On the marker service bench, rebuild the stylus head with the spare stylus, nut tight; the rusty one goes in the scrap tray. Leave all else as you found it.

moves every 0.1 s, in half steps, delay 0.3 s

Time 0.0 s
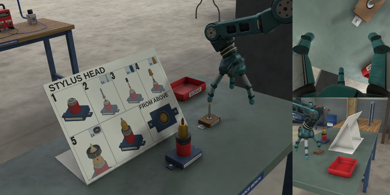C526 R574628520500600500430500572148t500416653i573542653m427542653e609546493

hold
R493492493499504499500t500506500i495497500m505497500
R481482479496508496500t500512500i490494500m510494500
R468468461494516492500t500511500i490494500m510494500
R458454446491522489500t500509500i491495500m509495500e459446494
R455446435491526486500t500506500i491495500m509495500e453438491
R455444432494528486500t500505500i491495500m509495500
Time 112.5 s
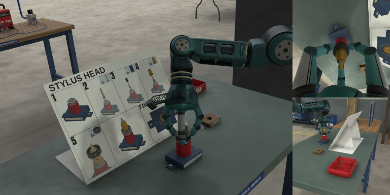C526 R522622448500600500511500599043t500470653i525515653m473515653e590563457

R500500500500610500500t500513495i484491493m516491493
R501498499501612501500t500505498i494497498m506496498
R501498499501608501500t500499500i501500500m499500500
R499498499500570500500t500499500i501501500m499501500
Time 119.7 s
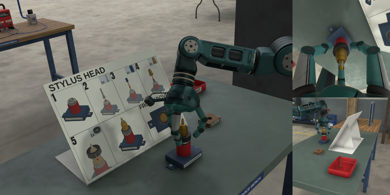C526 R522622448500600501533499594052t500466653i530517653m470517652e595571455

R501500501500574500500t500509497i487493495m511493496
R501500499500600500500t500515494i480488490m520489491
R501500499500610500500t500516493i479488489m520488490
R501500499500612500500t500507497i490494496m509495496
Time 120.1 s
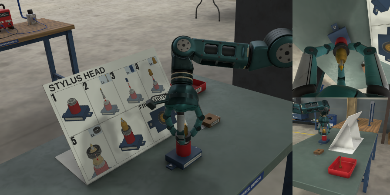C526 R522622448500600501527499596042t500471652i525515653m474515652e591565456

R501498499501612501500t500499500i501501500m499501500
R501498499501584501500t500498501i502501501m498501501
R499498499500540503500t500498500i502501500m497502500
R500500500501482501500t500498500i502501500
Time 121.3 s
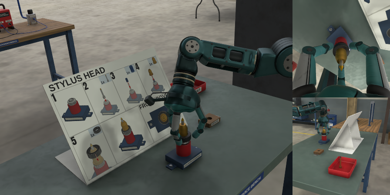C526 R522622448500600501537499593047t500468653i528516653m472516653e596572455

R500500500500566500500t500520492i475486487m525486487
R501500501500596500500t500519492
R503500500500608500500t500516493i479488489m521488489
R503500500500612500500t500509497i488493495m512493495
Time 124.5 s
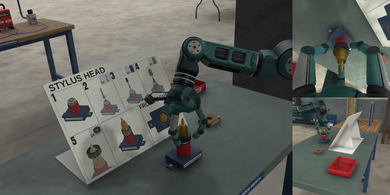C526 R523623448500600501544499590050t500467652i530517652m472516652e597573455

R500500503500550500500t500520492i475485488m525486487
R500500503500588500500t500527487i467481481m534480479
R500500500500604500500t500525488i471483484m531482481
R501498501500610500500t500518492i479488490m523486488
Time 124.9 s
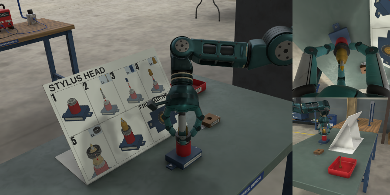C526 R522623448500600500517500598041t500472652i526515651m475514652e590564457

R501498501500612500500t500506498i493496497m508495497
R501498501501606501500t500499500i501500500m499500500
R501498499501566501500t500498500i501501500m499501500
R501498499501524501500t500498500i502501500m499501500
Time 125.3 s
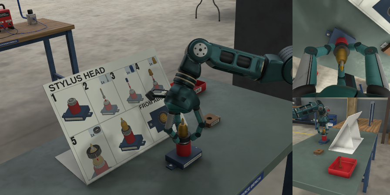C526 R522623448501600500581500558039t500473652i525514651m476514652e600577453

R500500500t500498500i502501500m498501500
Rt500495500i505503500m495503500
Rt500495500i504503501m495503500
R501500499500474500500t500496500
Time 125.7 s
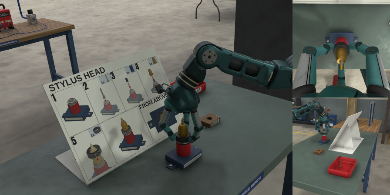C526 R522622448500600500598500521044t500470652i527516651m474515652e604581449

R503500500499430499500t500498500
R501500501499400499500m499501500
R499500501500390500500
R499500501500388500500t500505500i496498500m504498500
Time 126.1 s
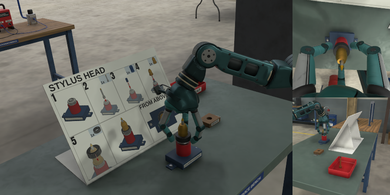C526 R523623448500600500590500544055t500464652i531518652m469518652e602580451

R499498501497388500500t500509500i492495500
R499498499497412500500t500504500i496498500
R499498499499456501500t500504500i496498500m504498500
R500500500500512500500t500499500i501500500m504498500
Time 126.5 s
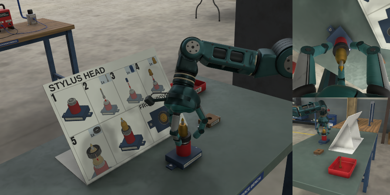C526 R523623448500600501538499592052t500466652i530517652m470517652e596572455

R501500501500562500500m504498500
R501500501500594500500t500509497i488493495m512493495
R501500499500608500500t500520492i475486488m523486488
R500500497500612500500t500520492i475486488m523487488
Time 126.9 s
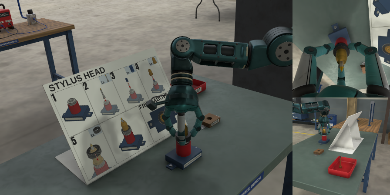C526 R522623448500600500522500598044t500470652i527515652m474515653e591564457

R501498499500612500500t500510496i486492494m513493494
R499498499500594503500t500498500i501500500m499501500
R499498499501552501500t500492501i508505501m492505501
R499498499501498501500t500491501i509505501m491505501
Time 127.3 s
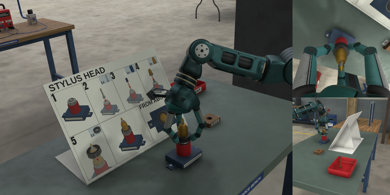C526 R523623448501600500585499553039t500472652i524514651m477513651e601578453

R500500500501442499500i508505501m492505501
R501502501501404499500t500498500i503502500m497502500
R499500501500390500500
R499500501499388499500t500505500i496497500m505497500
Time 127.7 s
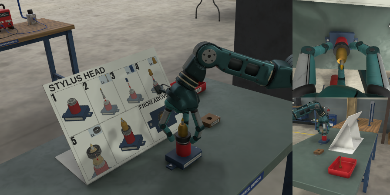C526 R522623447500600500595500532055t500464652i531518652m470518652e603581450

R499498501499388499500t500510500i491495500m509495500
R500498500497404500500t500505499i493496499m507496499
R501498499497446500500t500501500i499500500m501500500
R500498500499500501500t500503500i498499500m503498500
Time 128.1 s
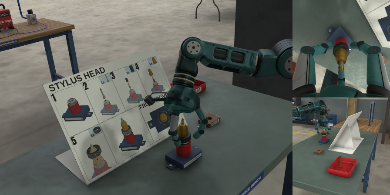C526 R522623448501600501543499590054t500465652i531518652m470518652e596573455

R500500500500554500500t500510497i488493496m512493496
R501500501500590500500t500520492i475486488m525486488
R501500501500606500500t500526487i468482481m532481480
R501500499500610500500t500517493i479488489m522487489
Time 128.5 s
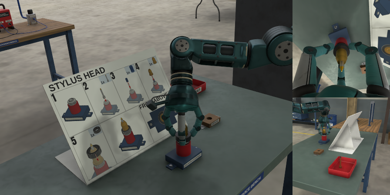C526 R522623448500600500519500598043t500471652i526515652m474515653e590564457

R501498499501612501500t500505499i494497498m506497498
R501498499501602501500t500499501i501501501m499501501
R501498499501562501500t500498500i502501500m498501500
R500500500501512501500t500498500i502501500m498501500
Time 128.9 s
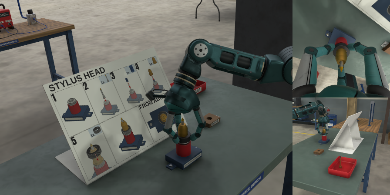C526 R522623448501600500583500556038t500472652i524514652m476514652e600577453

R500500500501452499500t500498500i502501500m497502500
R501500501501408499500t500494500i505503500m494504500
R499500501500390500500t500494500i505503500
R499500501499388501500t500504500i497498500m504498500
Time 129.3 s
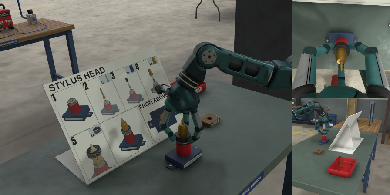C526 R523623448500600500596500529044t500469652i527515652m474515652e604581450

R499498501497388500500t500505500i496498500m504498500
R500498500499398499500
R499498499499438501500t500504500i496498500m504498500
R500500500499488501500t500506498i493496497m508495497
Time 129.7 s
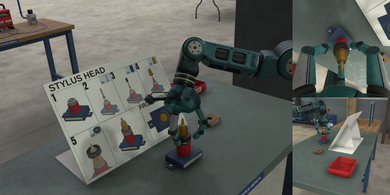C526 R523623448500600501536499593046t500469652i528516652m473516653e594570456

R501500501500544500500t500516494i480488491m521488491
R501500501501584499500t500523489i471483483m530483482
R501500501500604500500t500521490i474485486m526485485
R501498501500612500500t500516493i480488490m520488490
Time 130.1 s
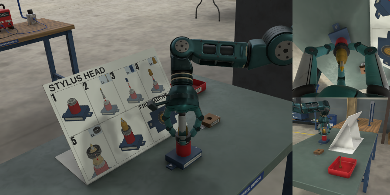C526 R522623448500600500516500599041t500472652i525515652m475514652e590564457

R501498501500614500500t500506498i492496497m508495497
R501498499501608501500t500499500i501500500m499500500
R501498499500570503500t500499500i501501500m499501500
R500498500501522501500t500498500i502501500m498501500
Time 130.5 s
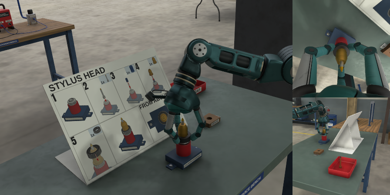C526 R522623448501600500580499560039t500473652i524514651m476514652e600577453

R501500501503464500500t500498500m498501500
R500500500501416499500t500495500i504502500m495503500
R499500501500392500500t500493500i505503500m495503500
R499500501499388501500t500501500i499499500m502499500
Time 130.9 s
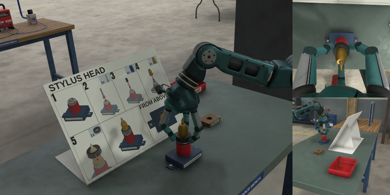C526 R522623448500600500596500527044t500470652i527515652m474515652e604581450

R500500500497388500500
R500498500499392499500m504498500
R500496500499430501500t500504500i497498500m504498500
R500498500499478501500t500504500i497498500
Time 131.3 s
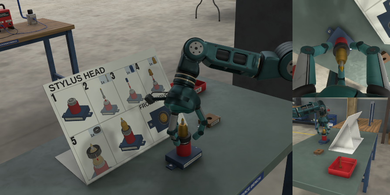C526 R523623448500600500540499591048t500467652i528516652m473516652e595571456

R499500501500534500500t500504500i501501500m499500500
R499500501501578499500t500507497i489494496m511494495
R501502501500600500500t500517493i478487490m524486488
R501500501500608500500t500521490i473484485m529483484
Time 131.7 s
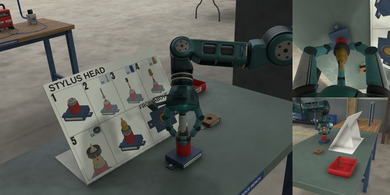C526 R522623448500600500521500598043t500471652i526515652m474515653e592566456

R501500499500612500500t500509497i488493495m512493495
R501500499501612501500t500499501i502501501m498501501
R500498500500580503500t500498501i503502501m497502501
Rt500497500i503502500m497502500
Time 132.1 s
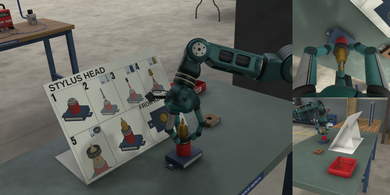C526 R522623448501600500577499563038t500472651i524514651m477513651e599576454

R501502499500474500500t500497500i503502500m497502500
R501502499501422499500t500496500i504502500m496502500
R500500503501396499500t500495500i504502500m495503500
R499498501500388500500t500501500i500500501m501500500
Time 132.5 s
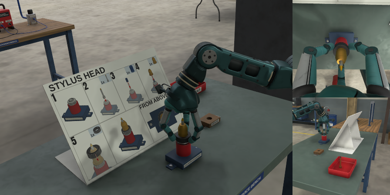C526 R522623448499600500597501525045t500469652i527516652m473515652e604581449

R499498499497386500500t500505500i497498500m504498500
R499498499497388500500t500505500m504498500
R500498500497420500500t500505500i496498500m504498500
Ri496498500m504498500
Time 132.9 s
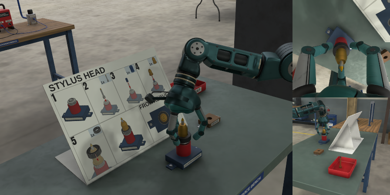C526 R523623448500600501553499585052t500466652i530517652m470517652e598575454

R501500501500524500500
R501500501501572499500t500506498i493496497m508496497
R501500501501598499500t500515494i483490492m518489491
R500500500500608500500t500521490i476486487m524486487
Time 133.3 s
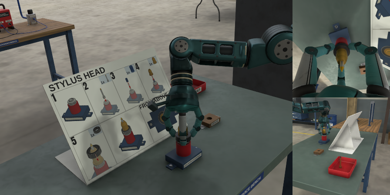C526 R522623448500600500518500598042t500471653i526515652m474515653e591565457

R500500500501612501500t500511496i488493495m512493495
R500498500501612501500t500499501i501501501m499501501
R500498500500588503500t500498501i502501501m498501501
R500498500500544503500t500497500i503501500m498501500
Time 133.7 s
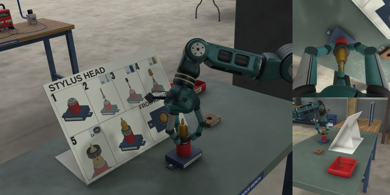C526 R522623448501600500575499566038t500473652i524514651m477514652e599576454

Rt500497500i503501500m498501500
Rt500497500i503502500m497502500
Rt500494500i505503500m494503500
R501500499500494500500i504502500
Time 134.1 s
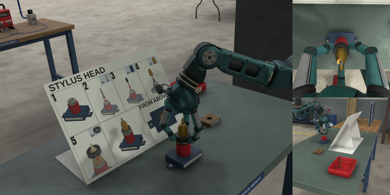C526 R522623448499600500598501521044t500469653i527516652m474515652e604581449

R503500500500458500500
R501502501500414497500
R499500501499392499500
R499498501499388501500t500503500i498499500m502499500
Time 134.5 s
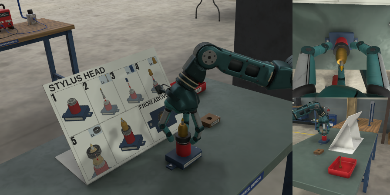C526 R522623448500600500596500526056t500464653i531518652m469518652e604581449

R499500501499388501500t500506500i493496500m507496500
R499498499499392499500i492495500m504498500
R500496497499430499500t500506500i496498500m504497500
R500498500499478501500t500505500i496498500m504497500
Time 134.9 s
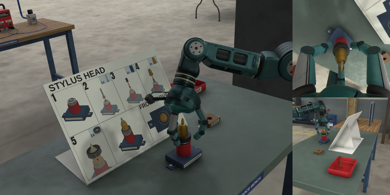C526 R523623448500600501550499587055t500464653i531518652m469518652e598575454

R501502501500534500500t500506498i493496497m508495497
R501500501500578500500t500512494i483490492m517490492
R500500500500600500500t500517492i479488489m521488489
R501498499500608500500t500514494i482490492m517490492
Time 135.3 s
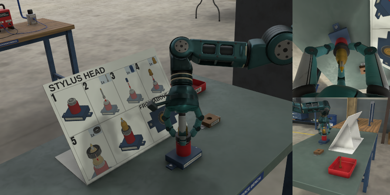C526 R522623448500600500514500599042t500471653i526515653m474515653e590563457

R501498499500612500500t500506498i492495497m508496497
R501498499501612501500t500499501i501500501m499500501
R501496499500580503500t500498501i502501501m498501501
R501498499500534503500t500498500i502501500m498501500
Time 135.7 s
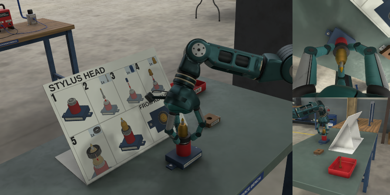C526 R522623448501600500577499563039t500472651i524514651m476514651e599576454

R500500500503474500500t500498500i502501500m498501500
R500502500501422499500t500496500i503502500m496502500
R499500501500396500500t500495500i505503500m495503500
R499498501500388500500t500501500i499500500m501500500
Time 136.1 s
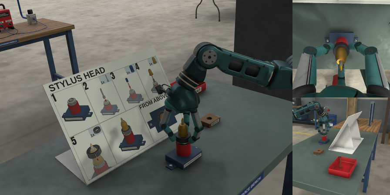C526 R523623447500600500595500531045t500469652i527516652m474515652e603581450

R499498501500388500500t500505500i496497500m504498500
R499498501497392500500t500505500i496497500m504498500
R500498500497420500500t500505500i496497500m504498500
R500498500t500506498i492496497m507496498
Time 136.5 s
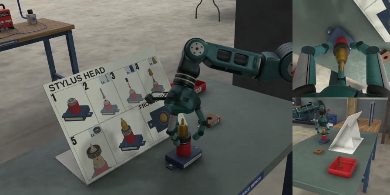C526 R523623448500600501553499585050t500467652i529517652m471517652e598575454

R500500500500518500500t500515494i480488491m519489491
R500500500500566500500t500523489i470483482m529483483
R501500501500596500500t500520491i474485486m525485486
R501500501500608500500t500518492i476486487m524486487
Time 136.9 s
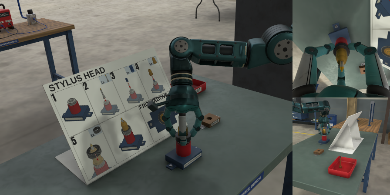C526 R522623448500600500517500599040t500472652i525514652m475514652e591565457

R503498500500612500500t500510496i486492494m513492494
R503498500501614501500t500501500i499499500m501499500
R501498499501592501500t500499500i501500500m499500500
R501498499501548501500t500499500i501501500m499501500
